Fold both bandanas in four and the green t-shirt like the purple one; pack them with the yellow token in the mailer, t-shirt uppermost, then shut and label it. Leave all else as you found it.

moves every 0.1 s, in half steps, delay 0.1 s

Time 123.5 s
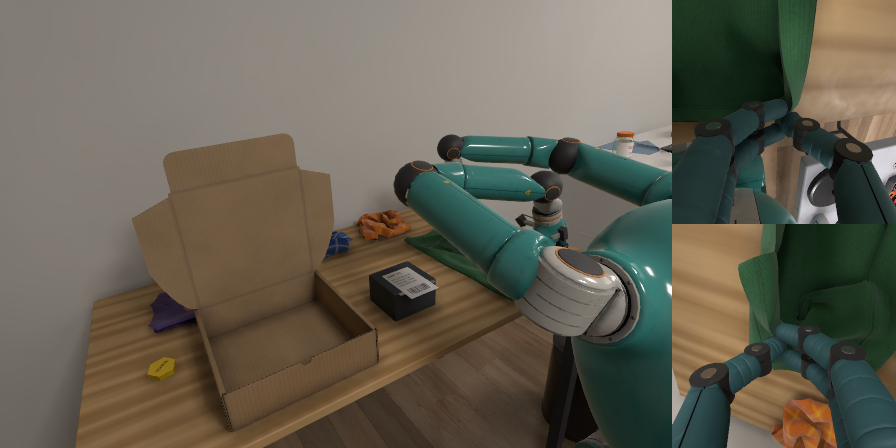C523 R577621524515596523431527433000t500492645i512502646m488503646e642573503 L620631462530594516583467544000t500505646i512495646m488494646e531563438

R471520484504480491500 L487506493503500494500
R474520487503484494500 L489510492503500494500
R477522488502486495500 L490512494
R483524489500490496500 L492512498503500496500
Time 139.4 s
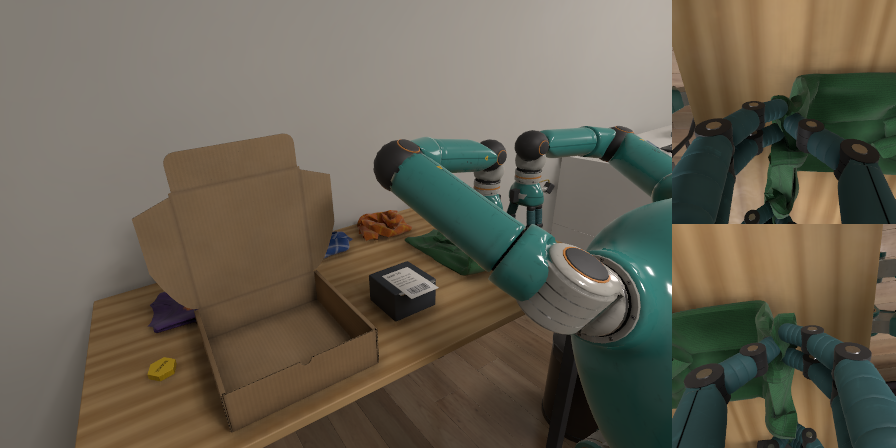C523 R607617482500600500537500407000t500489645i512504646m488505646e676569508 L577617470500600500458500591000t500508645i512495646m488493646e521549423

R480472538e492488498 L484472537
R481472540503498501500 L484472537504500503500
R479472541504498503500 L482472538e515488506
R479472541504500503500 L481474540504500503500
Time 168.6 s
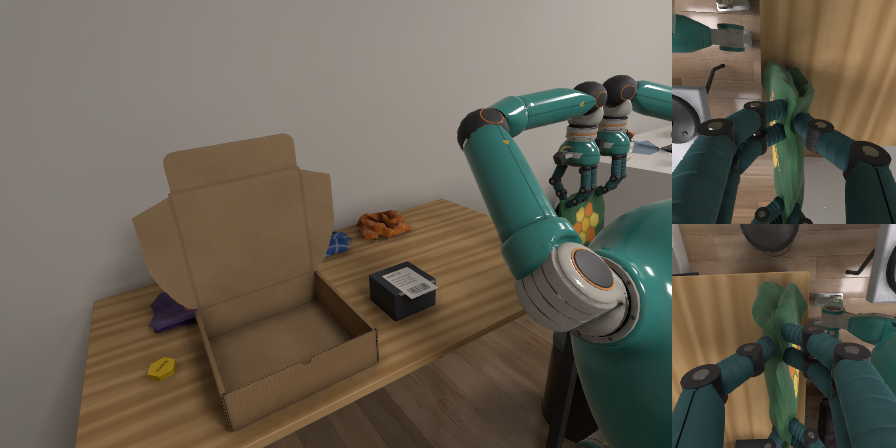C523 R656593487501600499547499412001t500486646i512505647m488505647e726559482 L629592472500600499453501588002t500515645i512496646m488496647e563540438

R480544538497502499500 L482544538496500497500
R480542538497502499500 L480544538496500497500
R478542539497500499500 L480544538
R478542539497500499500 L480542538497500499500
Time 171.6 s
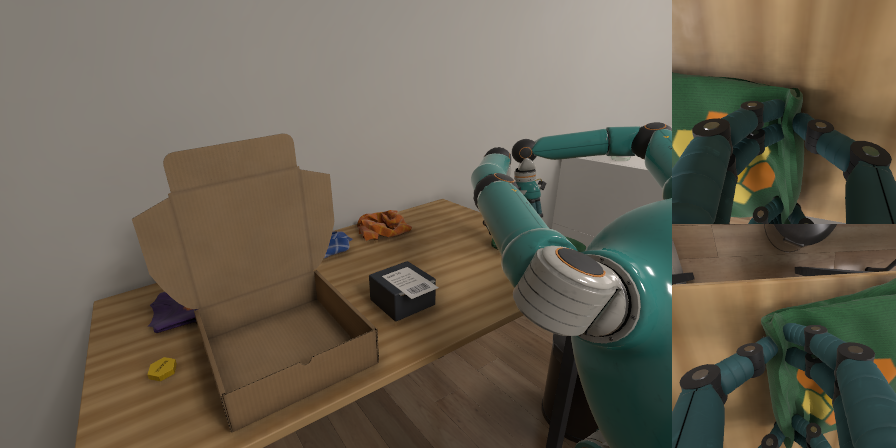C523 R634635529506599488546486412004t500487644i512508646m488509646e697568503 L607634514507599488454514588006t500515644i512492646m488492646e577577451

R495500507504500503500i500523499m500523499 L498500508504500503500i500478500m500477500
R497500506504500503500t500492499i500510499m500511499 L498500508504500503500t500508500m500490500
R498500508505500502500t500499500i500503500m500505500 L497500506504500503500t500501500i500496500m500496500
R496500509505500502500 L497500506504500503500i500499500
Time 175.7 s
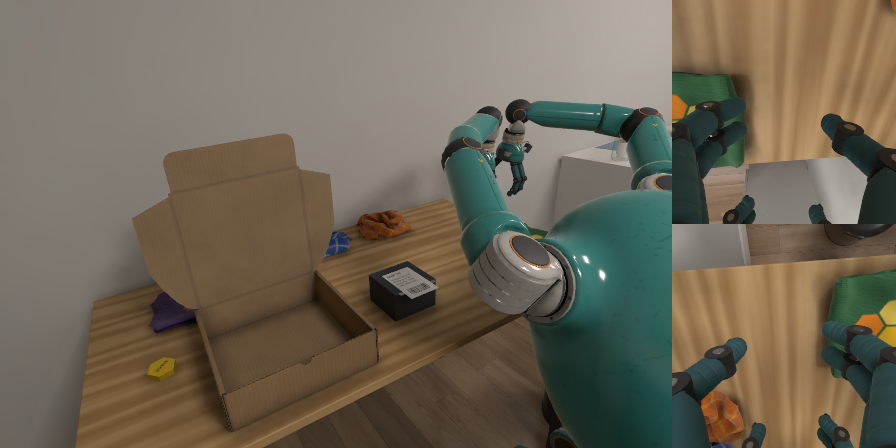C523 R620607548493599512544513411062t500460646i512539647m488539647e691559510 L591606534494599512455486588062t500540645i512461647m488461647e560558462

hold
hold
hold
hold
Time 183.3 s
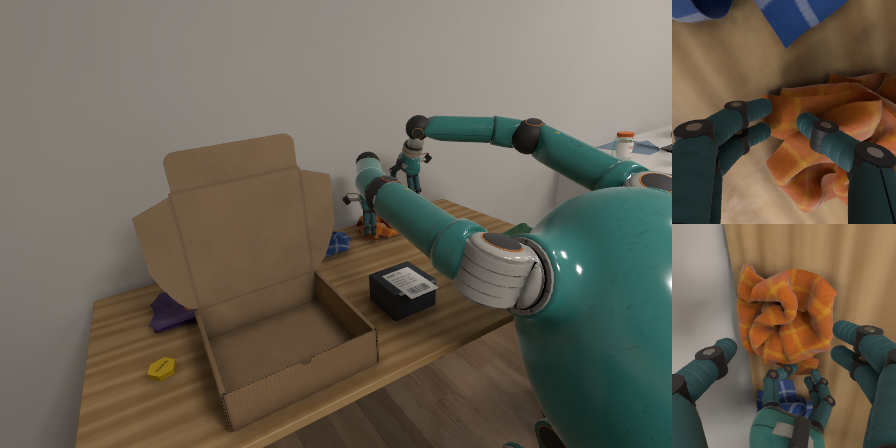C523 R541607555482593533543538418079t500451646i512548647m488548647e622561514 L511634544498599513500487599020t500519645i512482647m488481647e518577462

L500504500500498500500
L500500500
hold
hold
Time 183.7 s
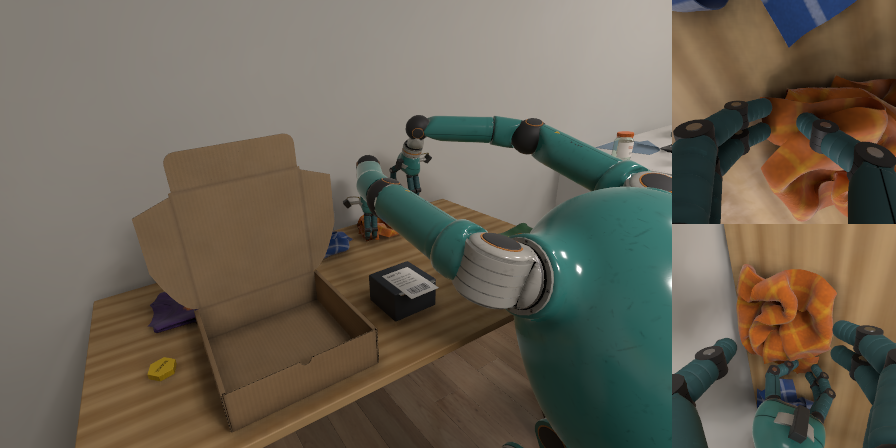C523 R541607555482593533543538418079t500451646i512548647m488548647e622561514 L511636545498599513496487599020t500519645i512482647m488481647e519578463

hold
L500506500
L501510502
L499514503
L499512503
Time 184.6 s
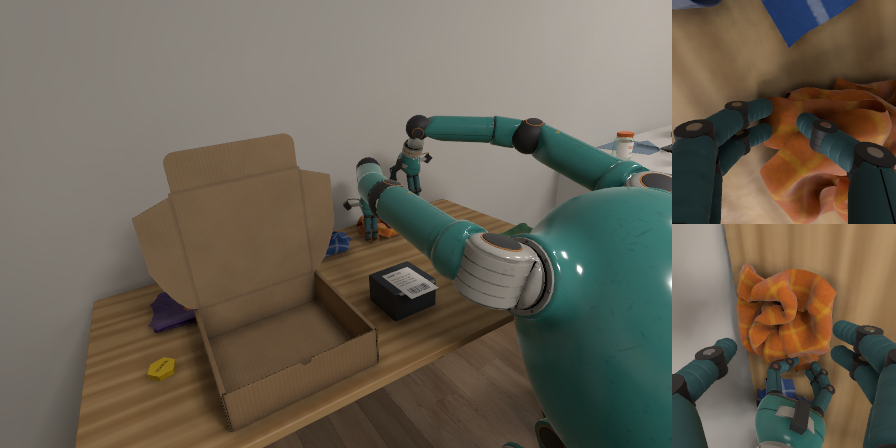C523 R541607555482593533543538418079t500451646i512548647m488548647e622561514 L511638545498599513496487599019t500519645i512483646m488483646e519579463

Li500498500m500498501
hold
Lm500497501
L498506501i500498501m500497502
hold
Li500498501m500497502
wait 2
L500508500t500495500i500504500m500504500
hold
Lt500495500i500505500m500504500
Lt500495500i500504501m500503501
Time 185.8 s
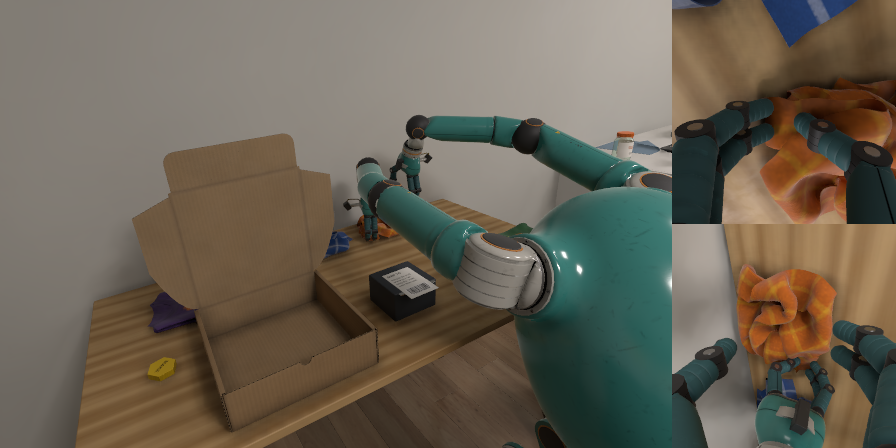C523 R541607555482593533543538418079t500451646i512548647m488548647e622561514 L511638545498599513497487599014t500516645i512484646m488485646e519579463

Lt500495500i500504501m500503501
Lt500495500i500504500m500503501
L499508503t500495500i500505500m500504500
Lt500494500i500505500m500504500
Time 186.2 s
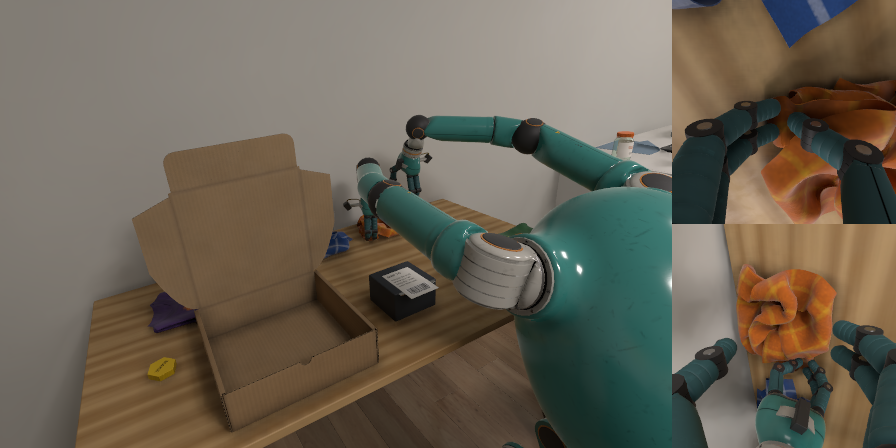C523 R541607555482593533543538418079t500451646i512548647m488548647e622561514 L511638545498599513497487599005t500511646i512489647m488489646e519579463

Lt500494499i500505500m500504500
Lt500494499i500505500m500503500
Lt500498499i500505500m500504500
Li500506499m500504500
Li500501499m500505500
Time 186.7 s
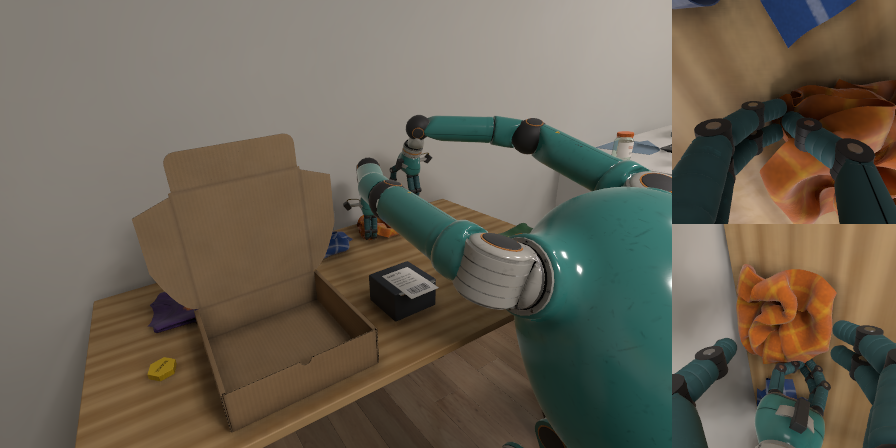C523 R541607555482593533543538418079t500451646i512548647m488548647e622561514 L511638545498599513496487599000t500507646i512494647m488493646e520580463

Lm500505500
Lt500493497i500505498m500503498
Lt500483491i500513494m500510494
Lt500474485i500520490m500518490
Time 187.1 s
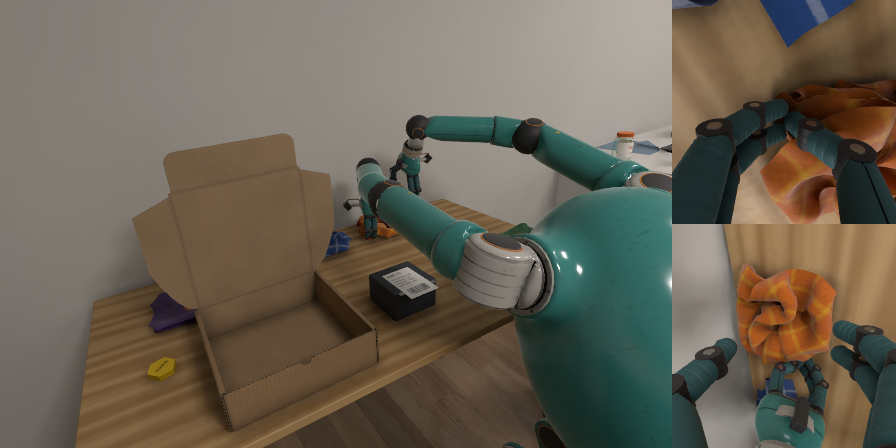C523 R541607555482593533543538418079t500451646i512548647m488548647e622561514 L511638545498599513497487599000t500508646i512496647m488496646e520580463

Lt500472482i500522488m500521489
Lt500476484
L500508500t500477485
L500506500t500483489i500514492
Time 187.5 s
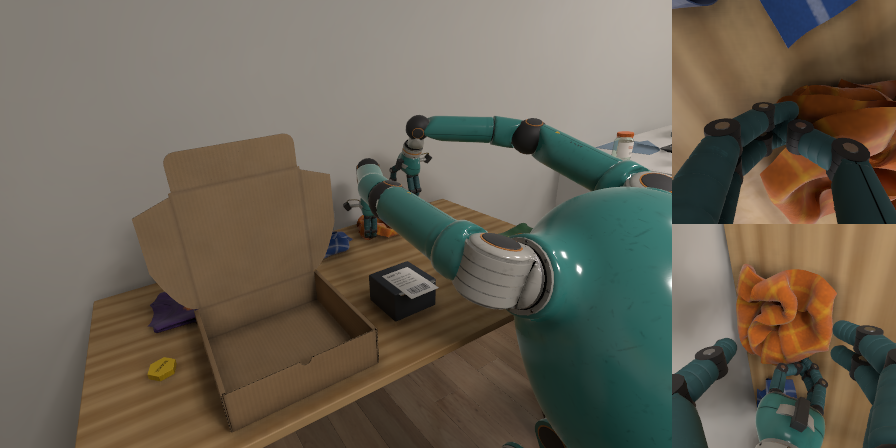C523 R541607555482593533543538418079t500451646i512548647m488548647e622561514 L511639545498599513497487599000t500497640i512503643m488506642e520580463

Lm500509494
L500504500
L500506500i500514492
Lt500484489i500515492m500509494
Lm500510495
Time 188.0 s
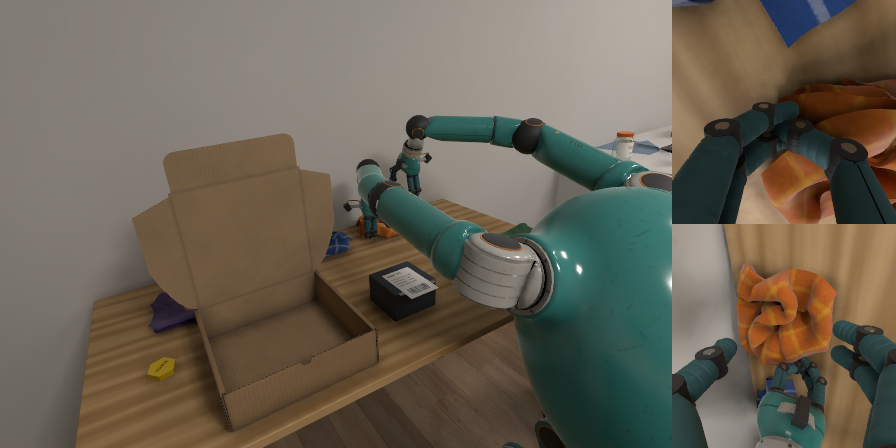C523 R541607555482593533543538418079t500451646i512548647m488548647e622561514 L511639545498599513497487599000t500496640i512504643m488507641e519580463

L500508500t500483489i500517491m500511494
Lt500484490i500516492
Lm500512493
Lt500484490
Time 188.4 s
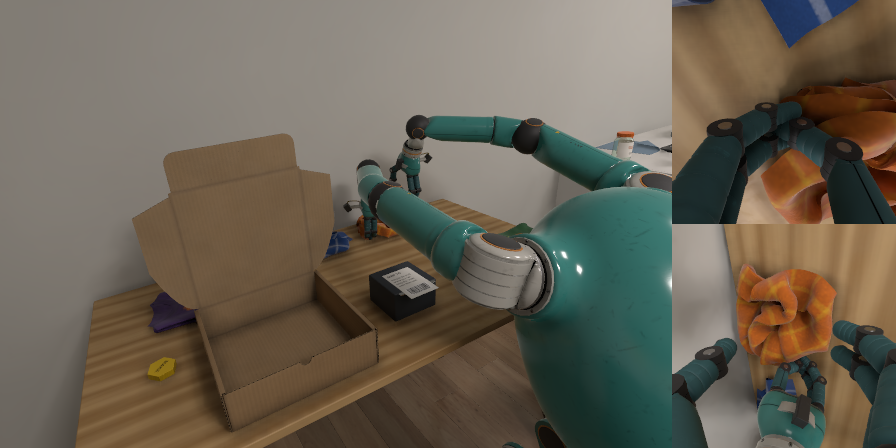C523 R541607555482593533543538418079t500451646i512548647m488548647e622561514 L511639545498599513496487599000t500494640i512506643m488507642e519580463

hold
L498508501
hold
L500508500
Lt500484489
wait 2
L500502500
L500496500m500513492
L500490500
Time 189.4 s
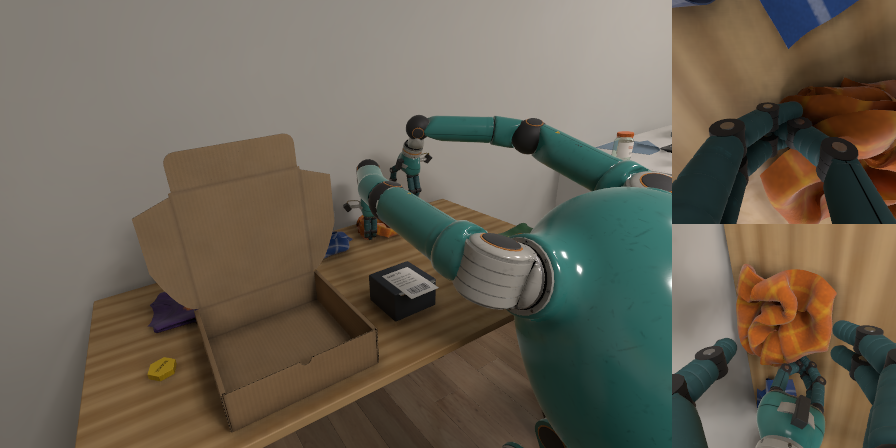C523 R541607555482593533543538418079t500451646i512548647m488548647e622561514 L511639545498599513497487599000t500493641i512506643m488507642e520580463

L500482500
L500478500
L500476500
L502476499
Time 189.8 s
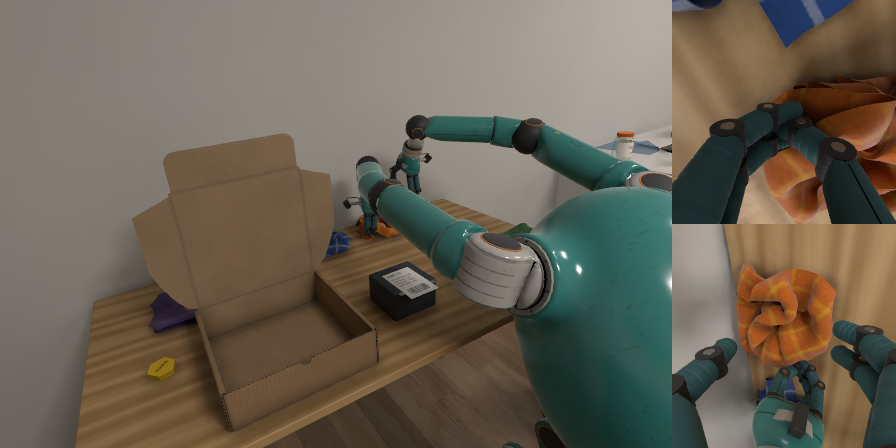C523 R541607555482593533543538418079t500451646i512548647m488548647e622561514 L511636545498599513497487599000t500493640i512506643m488507643e520579463

L501478497
hold
L500496500
hold
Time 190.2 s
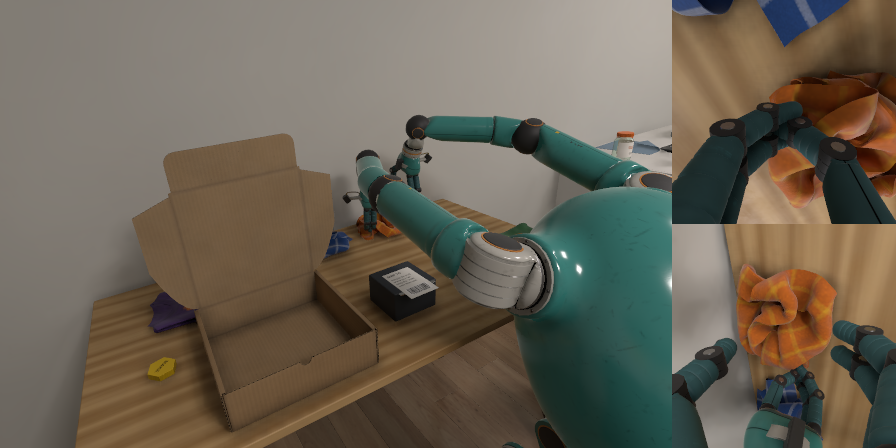C523 R541607555482593533543538418079t500451646i512548647m488548647e622561514 L511631545498599513496487599000t500493641i512506643m488507643e520576463

hold
hold
L499500498t500485489i500514491m500513492
Lt500494495i500503497m500502498
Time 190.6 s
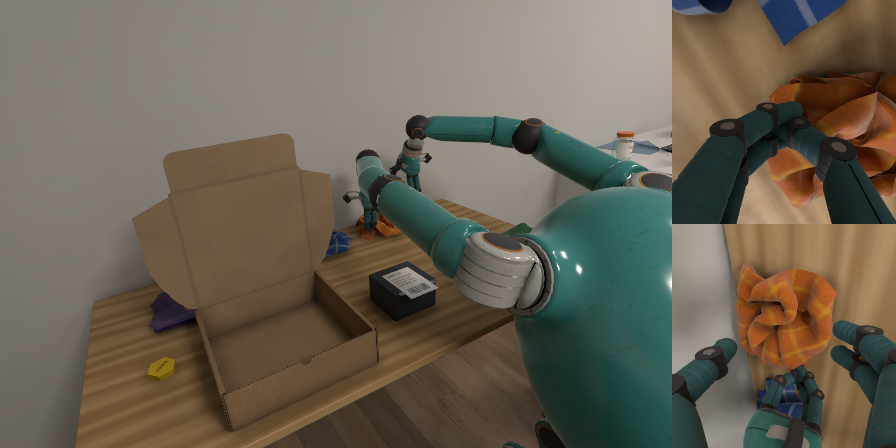C523 R541607555482593533543538418079t500451646i512548647m488548647e622561514 L511631545498599513497487599000t500492641i512506643m488506643e520576463

L502496499t500517504i500482502m500481503
L503494498t500535505i500469503m500468504
L501494497i500472503m500471503
L501494497497500499500t500533507m500474505
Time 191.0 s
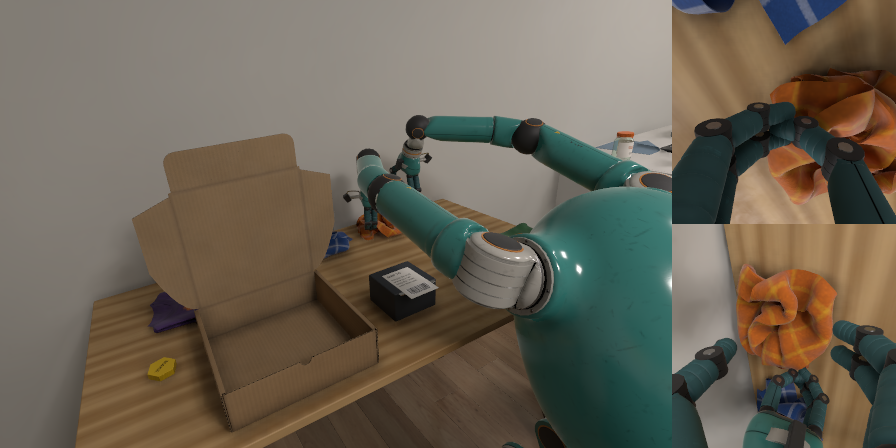C523 R541607555482593533543538418079t500451646i512548647m488548647e622561514 L512631544498599513497487599000t500502640i512495642m488495643e519576463

L501492497t500518502i500483502m500484502
L503492498t500509500
L503492496t500503498m500495500
L503492496
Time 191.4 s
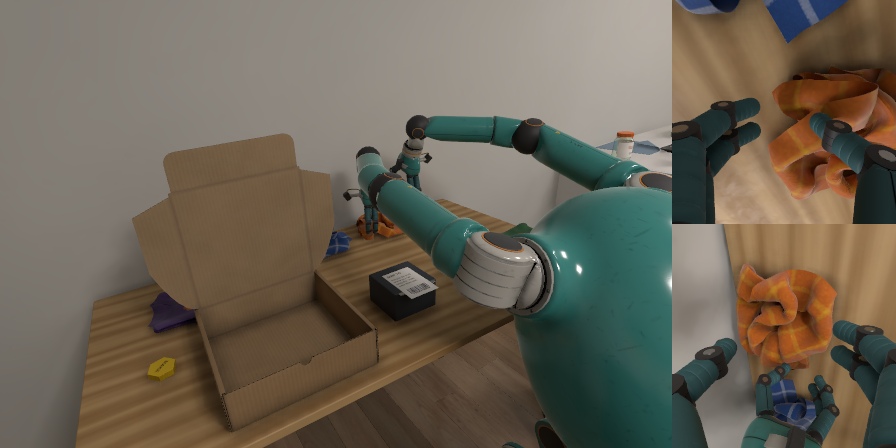C523 R541607555482593533543538418079t500451646i512548647m488548647e622561514 L512629544498599512497488599042t500531646i512472646m488472647e520575463

L501492497497500499500t500500499
L501492497
L503494498
L501494497
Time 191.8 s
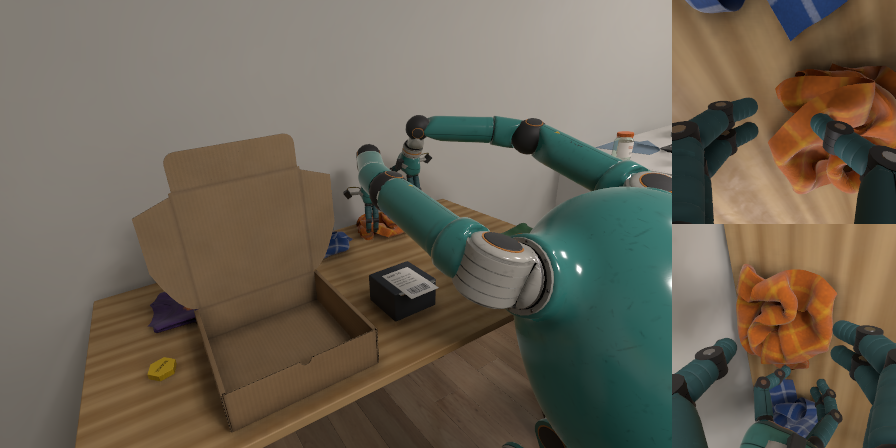C523 R541607555482593533543538418079t500451646i512548647m488548647e622561514 L512627543499599511497489599044t500531645i512470647m488470647e520574463

L501494497
L503492496497500499500
L503492496
hold
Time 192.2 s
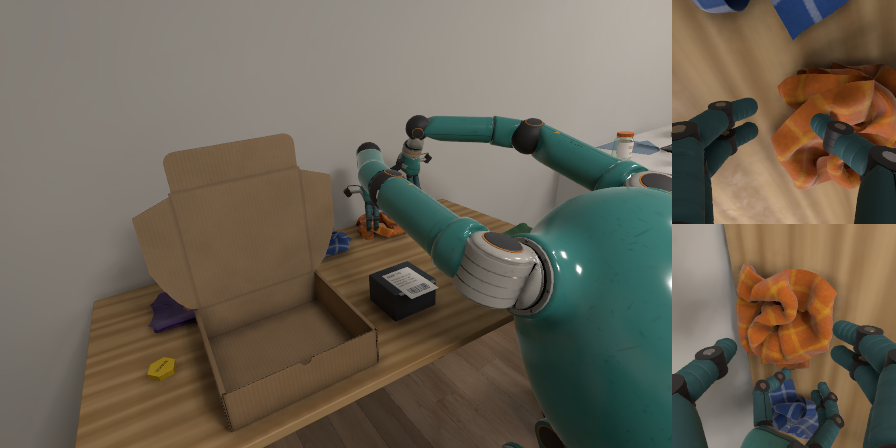C523 R541607555482593533543538418079t500451646i512548647m488548647e622561514 L513626543499600510496490599044t500531645i512470647m488470647e520573463

L502498499
L500498500
L500498500
hold
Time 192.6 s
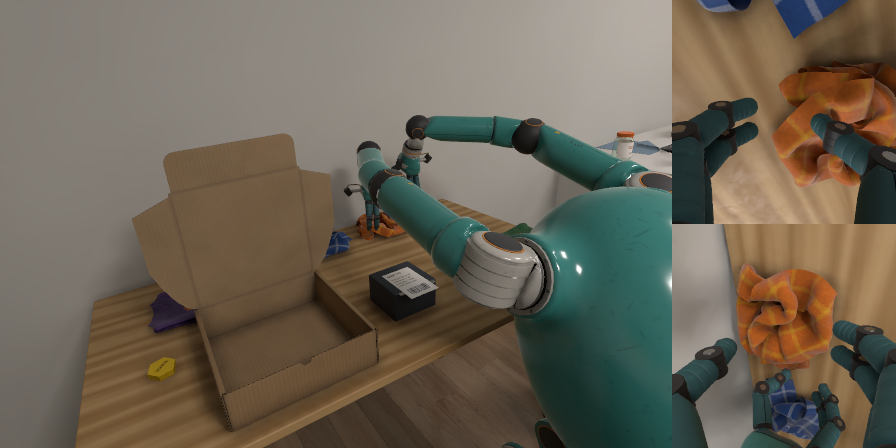C523 R541607555482593533543538418079t500451646i512548647m488548647e622561514 L513625542499600510496490599044t500531645i512470647m488470647e520573463

hold
hold
L496500497 B500500499
L492500493500498500500 B500500497
L485500490 B500500493
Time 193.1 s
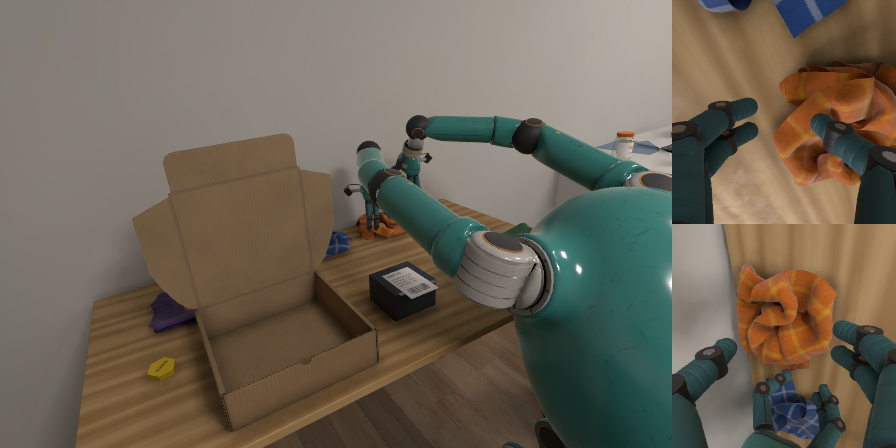C523 R541607555482593533543538418079t500451646i512548647m488548647e622561514 L513625542499600510497490599044t500531645i512470647m488470647e520573463

L478500485500496500500 B500500489
L472500479500494500500 B500500486
L466500476500492500500 B500500483
L462500473500492500500 B500500481
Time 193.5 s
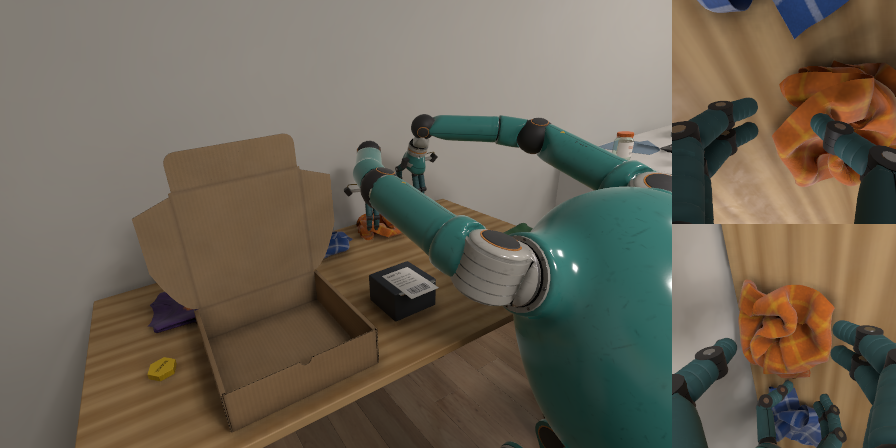C523 R547607558483593534540538417079t500451646i512548647m488548647e626561514 L513625542499600510496490599044t500531645i512470647m488470647e515571462

L458500471500492500500 B500500479
L457500469500492500500 B500500478
L457500469500492500500 B500500478
L458500471500492500500 B500500479
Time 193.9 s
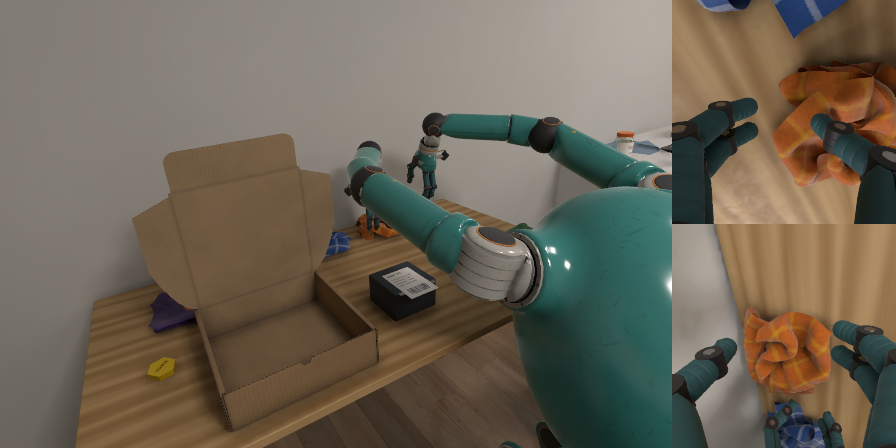C523 R557607562486593535535538414079t500451646i512548647m488548647e633561513 L513625542499599510497490599044t500531645i512470647m488470647e509570462

L459500472499492498500 B500500480
L465500474499494498500 B500500482
L469500478500494500500 B500500484
L474500482500494500500 B500500487
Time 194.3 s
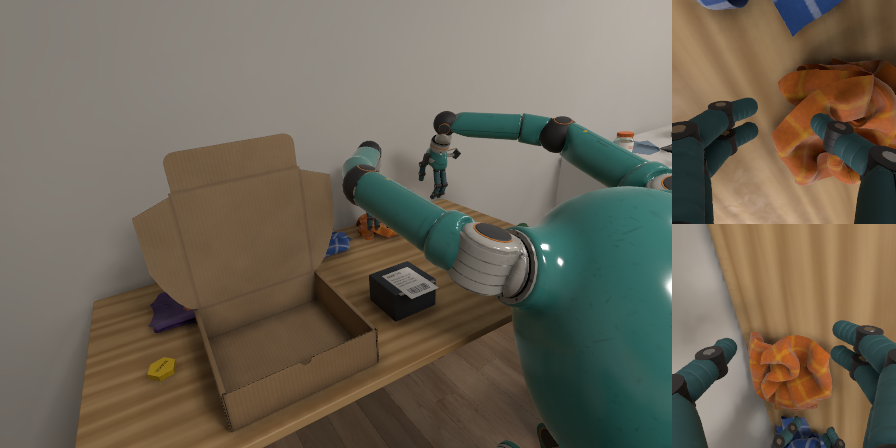C523 R567607565488593535530538412079t500451646i512548647m488548647e640561512 L514625543499600510497490599044t500531645i512470647m488470647e505569463

L482500487 B500500490
L489500492 B500500494
hold
hold
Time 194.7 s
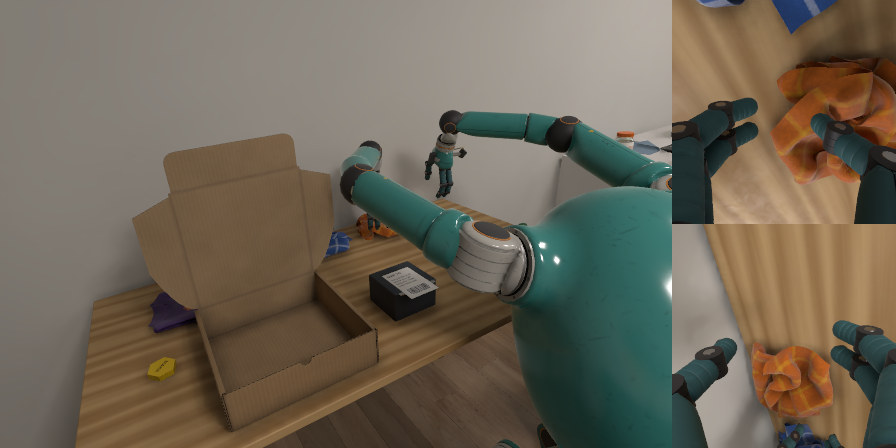C523 R572607566488593536528538412079t500451646i512548647m488548647e644561511 L514625543499600510498490599044t500531645i512470647m488470647e504569464

Li500501500m500501500
L498502501498502501500t500496500i500505500m500505500
L496506500497504499500
L494510501496508500500t500496500i500505500m500505500
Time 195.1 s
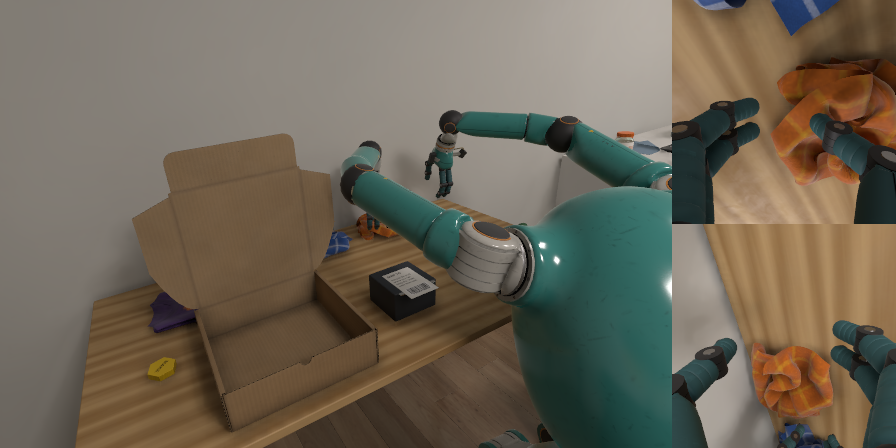C523 R571607566489593536528538412079t500451646i512548647m488548647e644561511 L513626543499600509499491600039t500529645i512473647m488473647e504569464

L490512503494508501500t500496500
L490514503493510499500i500503499m500503499
L489514501493510499500t500488497i500509498m500509498
L489512501494510501500t500498500i500502500m500502500
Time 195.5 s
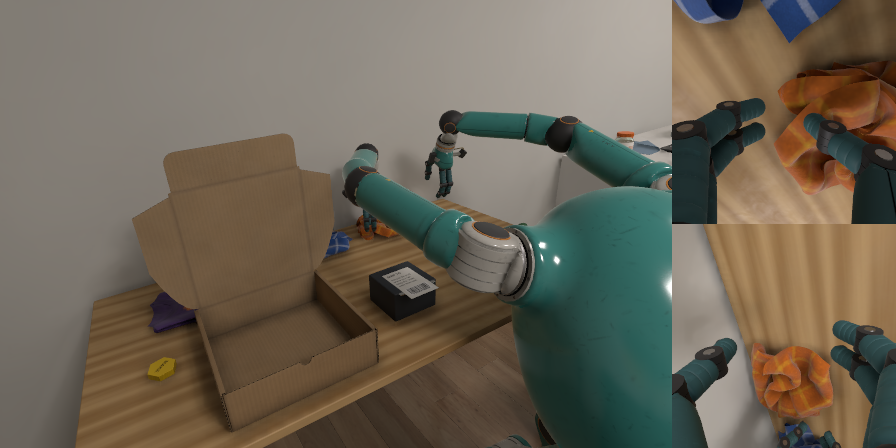C523 R571607566489593536528538412079t500451646i512548647m488548647e644561511 L511628543500600504505496600030t500525645i512477646m488477646e506571466

L490512503496510500500t500492498i500507499m500507499
L492510502496508500500t500505502i500496501m500496501
L494508501496504500500
L497504502498502501500
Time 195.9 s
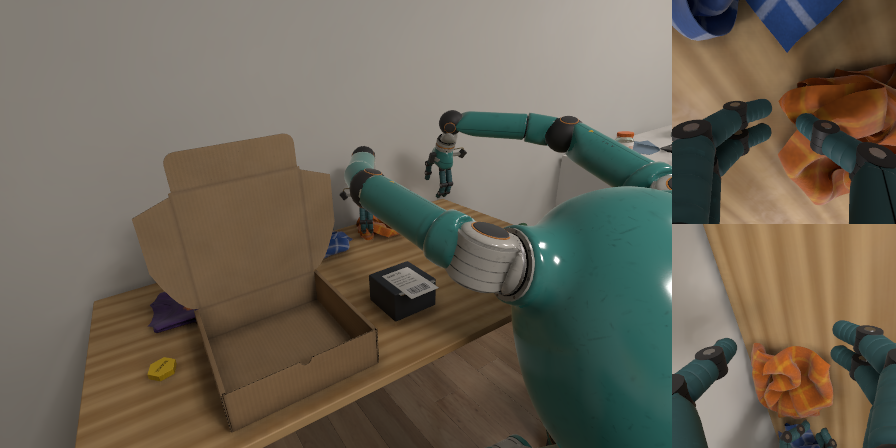C523 R571607566489593536528538412079t500451646i512548647m488548647e644561511 L510631543500600501512499599023t500521645i512481646m488481646e509573468

hold
hold
hold
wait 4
L502504499
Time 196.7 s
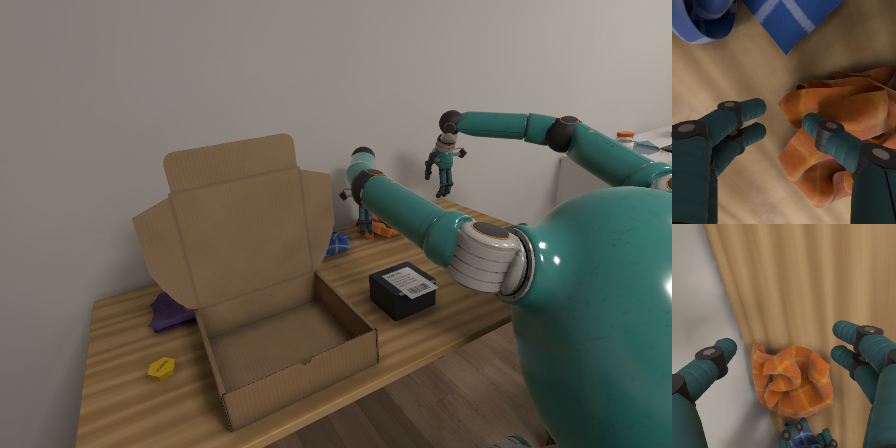C523 R571607566489593536528538412079t500451646i512548647m488548647e644561511 L509631544500600500512500599030t500524646i512477646m488477646e510574469

L501508497
L499512498
L497514499
L499516498
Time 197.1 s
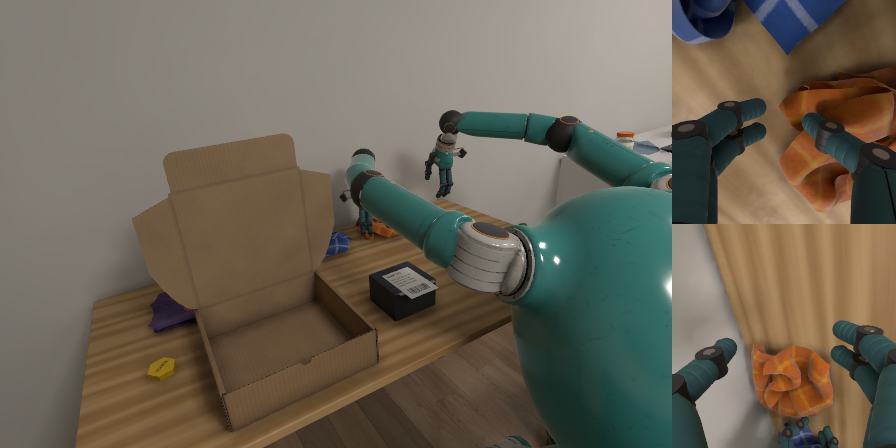C523 R571607566489593536528538412079t500451646i512548647m488548647e644561511 L509633543500600500512500599030t500524646i512477646m488477646e509574469

L500516500
L501514502
L501512502
hold
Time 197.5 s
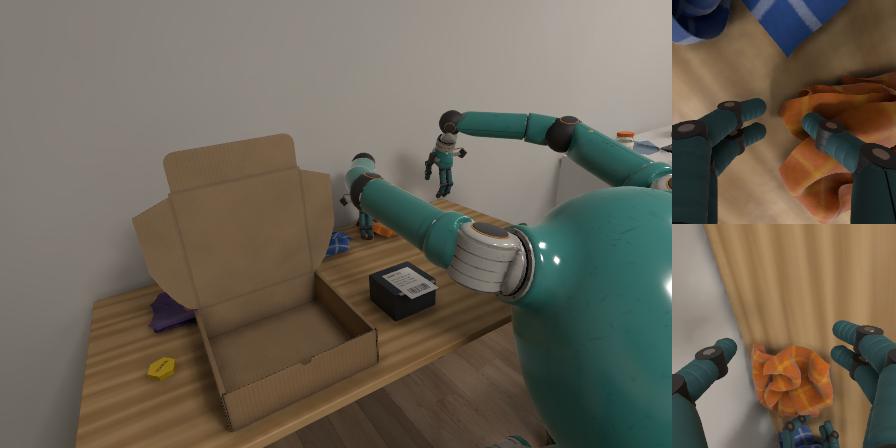C523 R571607566489593536528538412079t500451646i512548647m488548647e644561511 L509636543500600500512500599030t500524646i512477646m488477646e509576469

hold
hold
L500502500
L500508500
L500514500
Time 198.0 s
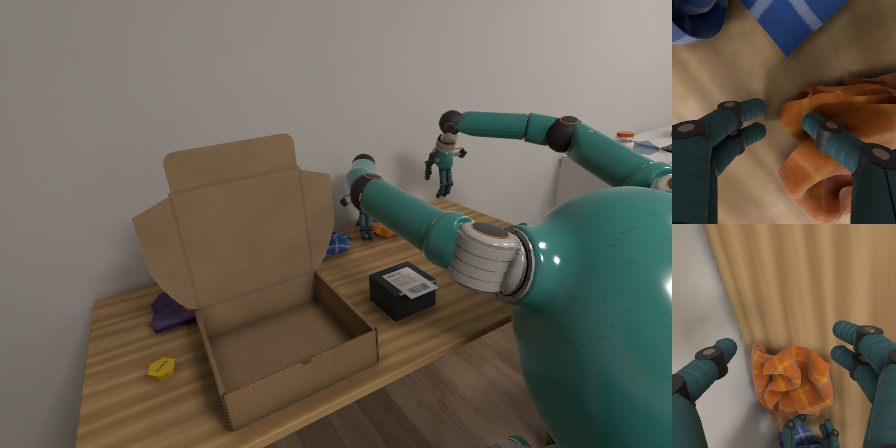C523 R571607566489593536528538412079t500451646i512548647m488548647e644561511 L509637543500600500512500599030t500524646i512477646m488477646e509576469

L500516500
L500514500
hold
hold
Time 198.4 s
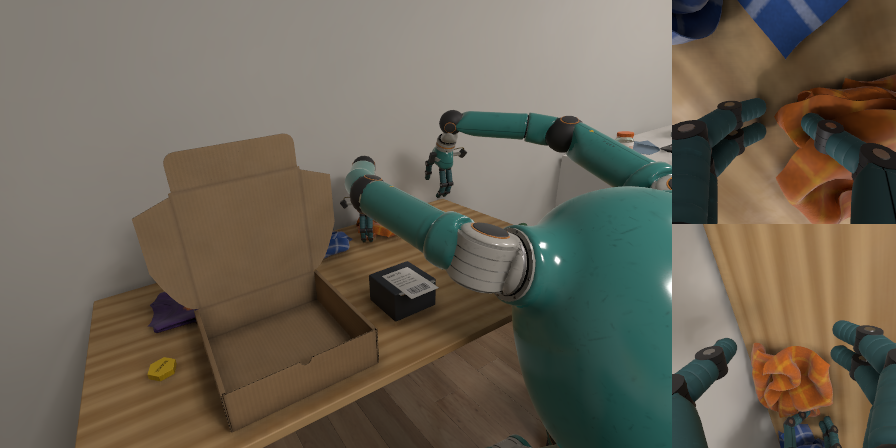C523 R572607566488593536528538412079t500451646i512548647m488548647e644561511 L509638544500600501512499599028t500523645i512477646m488477646e509577469

hold
L501510497
Lt500502501
hold
hold
Lt500502501
Lt500503501
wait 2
Lt500497501i500504500m500504500
L500510500
L501510502t500496500i500504500m500505500
L501510502t500495500i500504500m500504500
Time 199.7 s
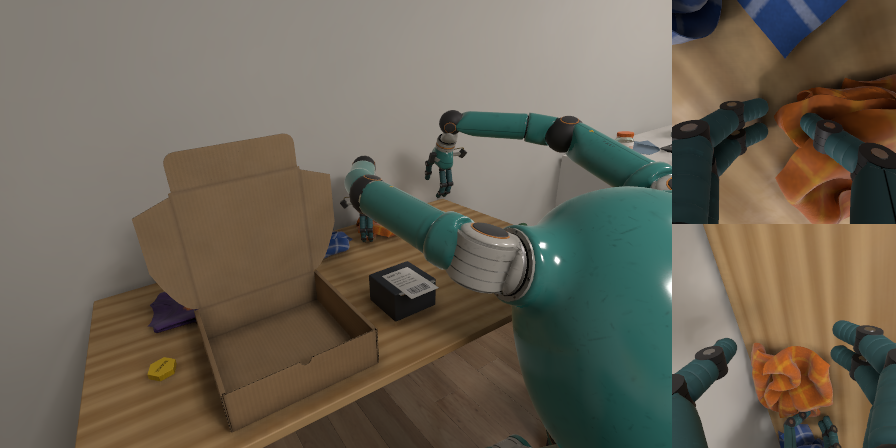C523 R572607566489593536528538412079t500451646i512548647m488548647e644561511 L509638544500600502512498599025t500522645i512480646m488480646e509577469

L501510502t500495500i500504500m500504500
L501510502i500504500m500505500
L501510502t500496500i500504500
L498510501t500496500i500504500m500505500
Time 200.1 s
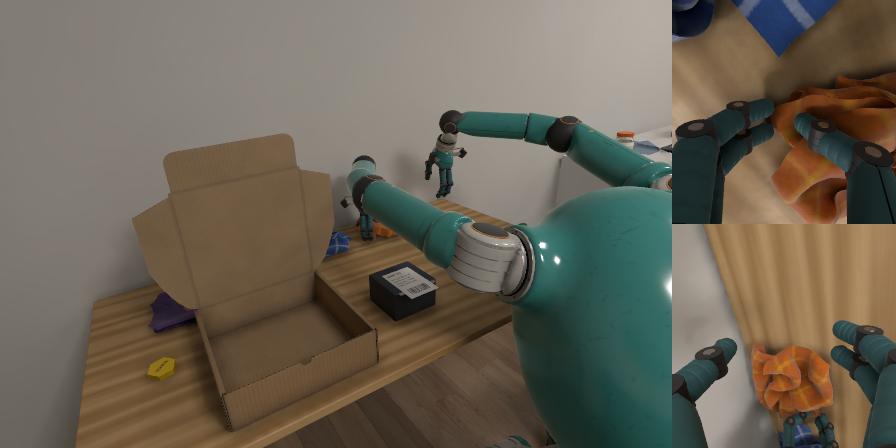C523 R572607566489593536528538412079t500451646i512548647m488548647e644561511 L510638545500600501512499599015t500517645i512484646m488485646e510577470

L498510501i500504500m500505500
L500510500t500497501i500505500m500505500
L501510502t500497501i500505500m500505500
L499510503t500499501i500505500m500506500
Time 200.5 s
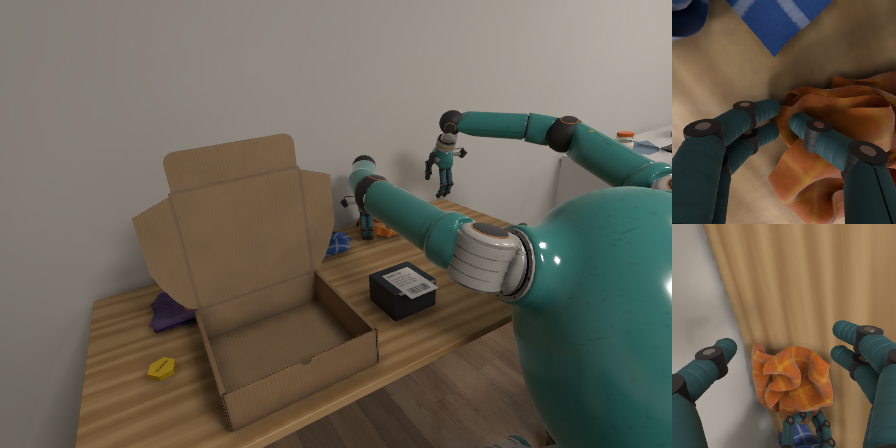C523 R572607566489593536528538412079t500451646i512548647m488548647e644561511 L510638546500600501512499599007t500513645i512489646m488489647e512578471

Lt500502500i500505500m500506499
Li500505500m500507499
Li500505500m500507499
Li500506500
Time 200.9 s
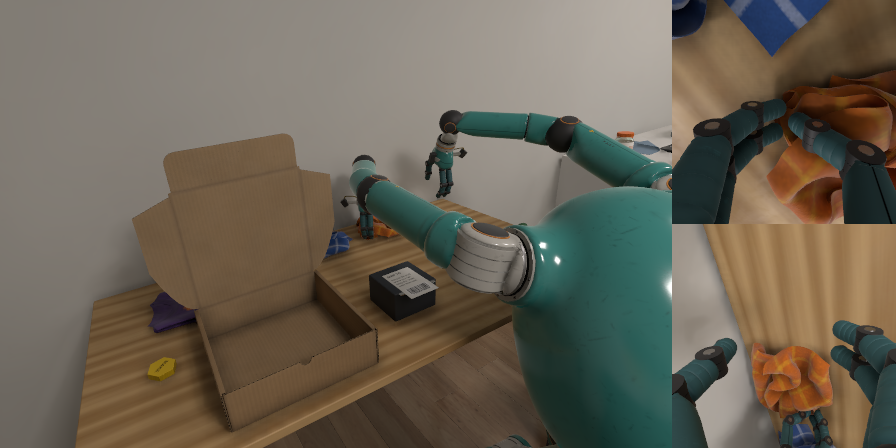C523 R572607566488593536528538412079t500451646i512548647m488548647e644561511 L510638546500600501512499599002t500513645i512494647m488493647e513578471

Lt500495499i500504498m500505498
Lt500484493i500512493m500513493
Lt500475487i500519489m500520489
Lt500475486i500519489m500521488
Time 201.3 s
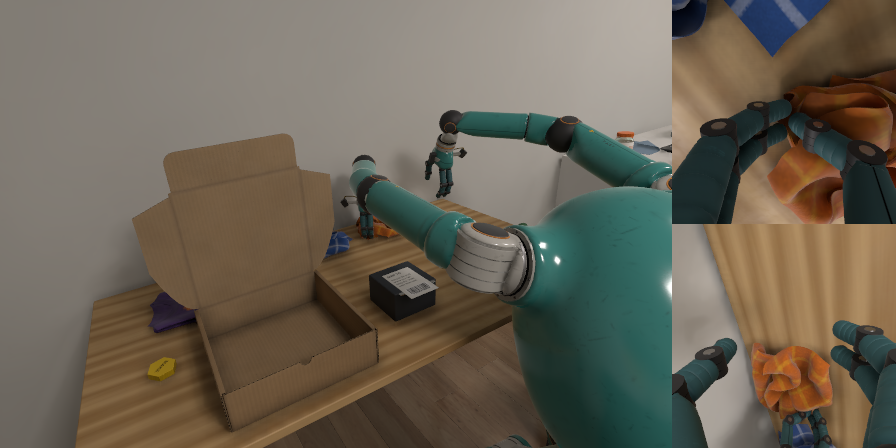C523 R571607566488593536528538412079t500451646i512548647m488548647e644561511 L510638546500600501512499599000t500511644i512499646m488497646e513578471

Li500517490m500519489
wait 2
L500502500
L500494500
L499486498
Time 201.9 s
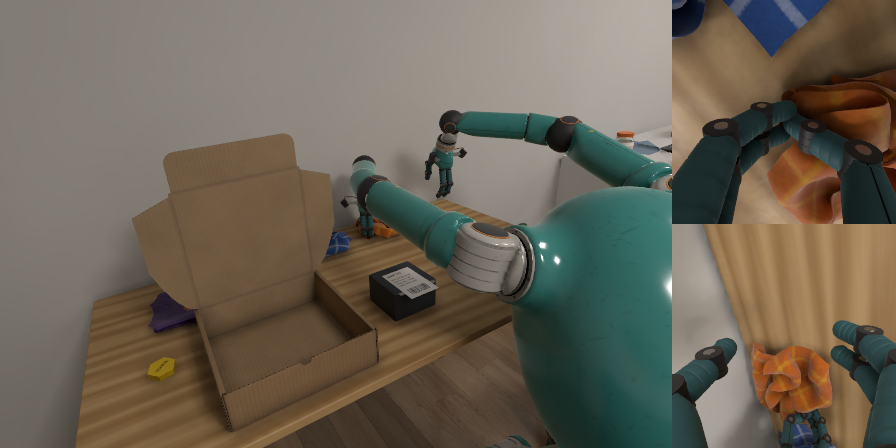C523 R571607566489593536528538412079t500451646i512548647m488548647e644561511 L510638546500600501512499599000t500508643i512502644m488499645e513578472

L501478497
L503474494
L503472489
L504472486
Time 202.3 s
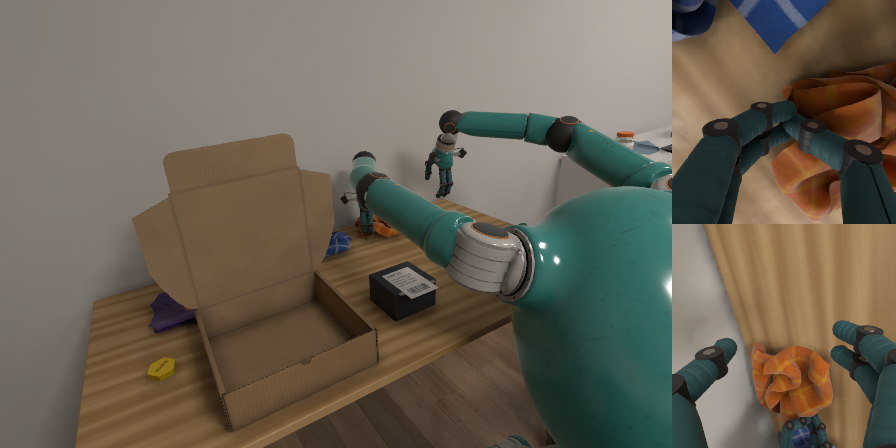C523 R571607566489593536528538412079t500451646i512548647m488548647e644561511 L510634546500600500512500599000t500508643i512502644m488499645e513576471

L504474486
L504478486
L503484489
L502492495
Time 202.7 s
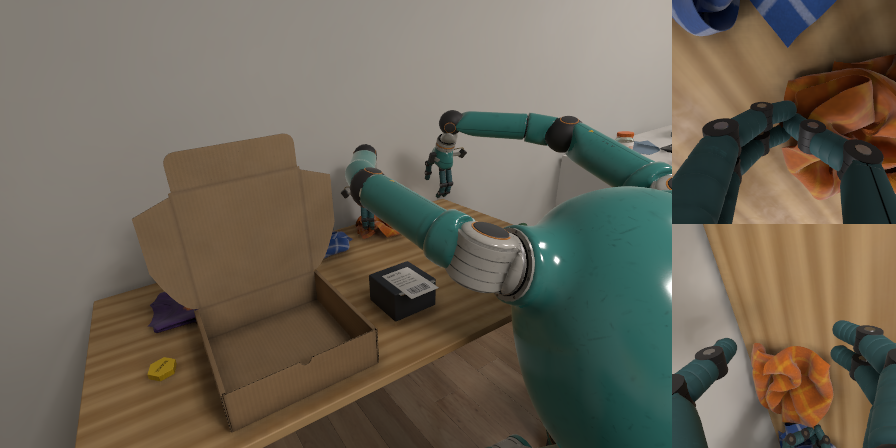C523 R571607566488593536528538412079t500451646i512548647m488548647e644561511 L511629543500600500512500599000t500508643i512502644m488499645e509572468

hold
L500500500
hold
hold
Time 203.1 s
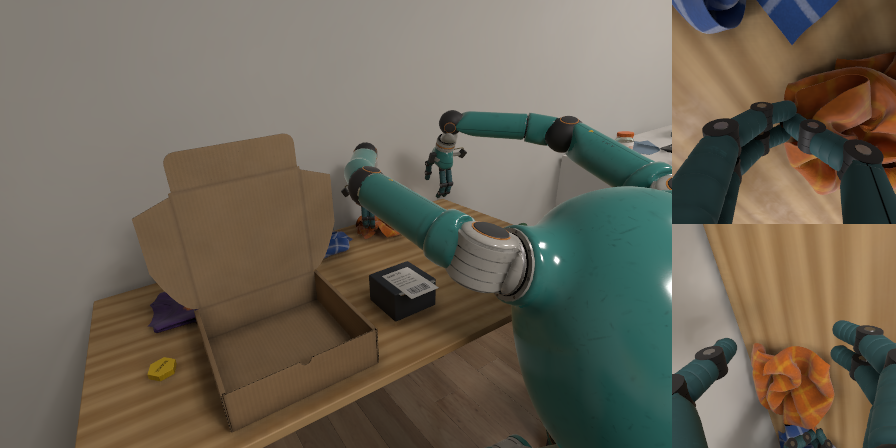C523 R571607566489593536528538412079t500451646i512548647m488548647e644561511 L511628542500600500512500599000t500508643i512502644m488499645e508572468

hold
hold
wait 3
R502500499 L502498499
R505498497498500501500 L502494499
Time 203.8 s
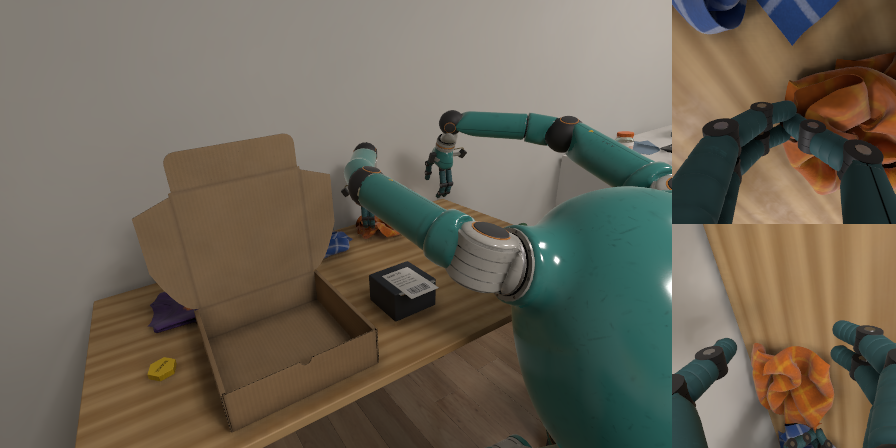C523 R571607566489593536528538412079t500451646i512548647m488548647e644561511 L511628542500600500512500599000t500508643i512502644m488499645e508572468

R510496497497498502500 L503490498
R513496495497498502500 L505486497503498501500
R518496492495498503500 L509480495504496503500
R524494489494498506500 L510472492504496503500
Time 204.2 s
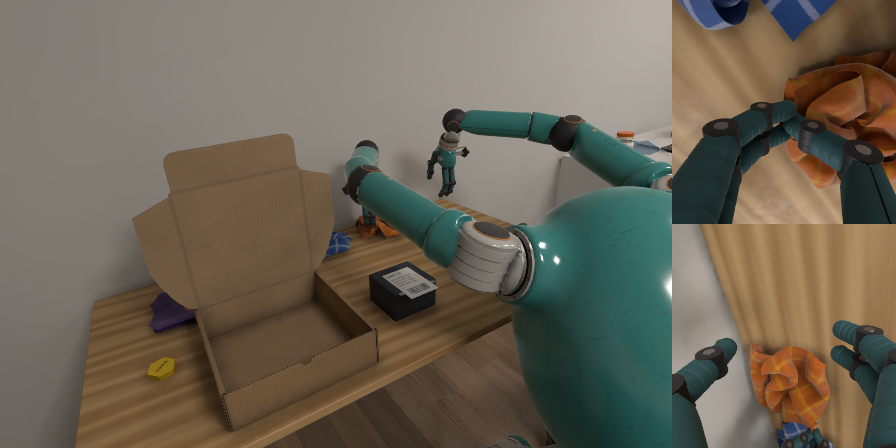C523 R574606565487593534528536411079t500451646i512548647m488548647e647560511 L512625542500600501511499599000t500508643i512502644m488499645e508570467

R528490489492496507500 L513468490504496503500
R530490488490496506500 L515464489505494502500
R532490484488496507500 L515456489506494503500
R534488483489496509500 L517452489506494503500
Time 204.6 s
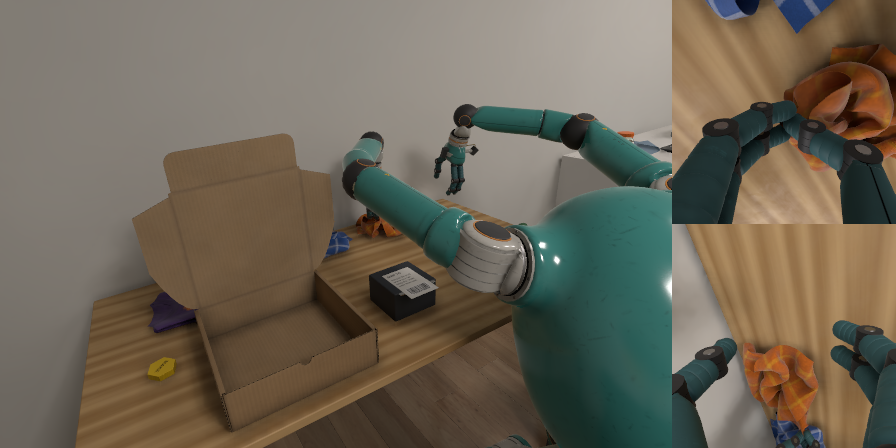C523 R580604562482594527529532410079t500451646i512548647m488548647e655560513 L515618540498600505507495600000t500508643i512502644m488499645e505566464

R536488482489496509500 L518448488506494503500
R533488482488494507500 L519448485506494503500
R529488482488494507500 L517446486506492503500
R524490482487494510500 L517446486506492503500
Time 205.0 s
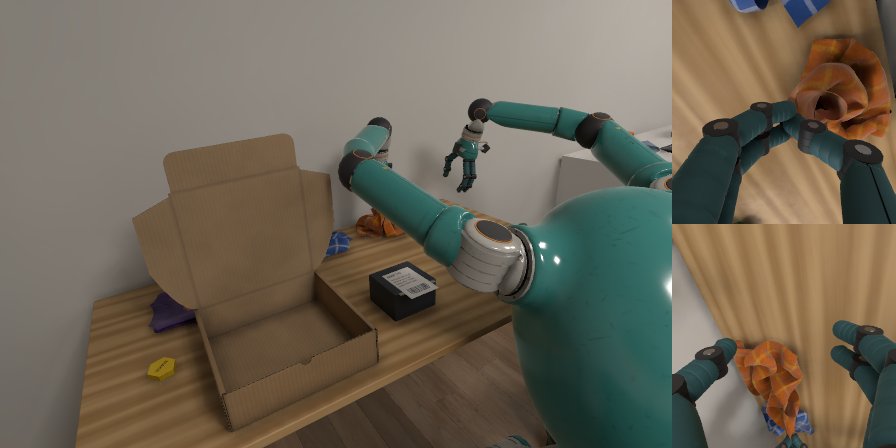C523 R587602558475595519531526408079t500451646i512548647m488548647e665560513 L519607537494599510503490599000t500508643i512502644m488499645e503560460

R523490483487496510500 L519444485509492504500
R523490483489496509500 L519442485511494503500
R522488481489496509500e532500496 L520440482511494503500
R522490481490496510500e534498495 L520440482512492505500
